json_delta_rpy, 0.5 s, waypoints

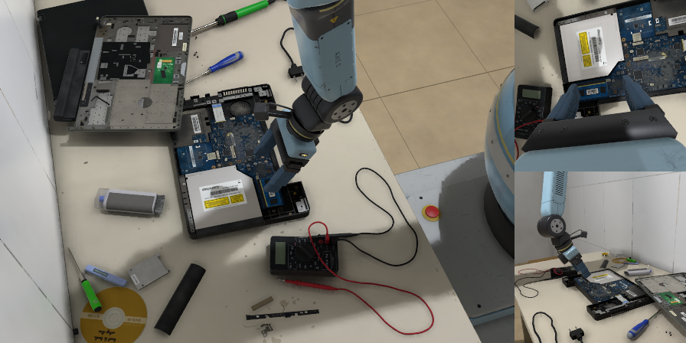R 682 -143 67, 49 -3 -87, -6 -100 0, 78. Camera 883 465 994, -16 -54 -83, -96 29 0

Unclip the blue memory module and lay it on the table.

{"arm": {"position": {"x": -7.7, "y": 23.3, "z": -25.0}, "rotation": {"roll": 0.0, "pitch": -0.1, "yaw": 0.0}}}
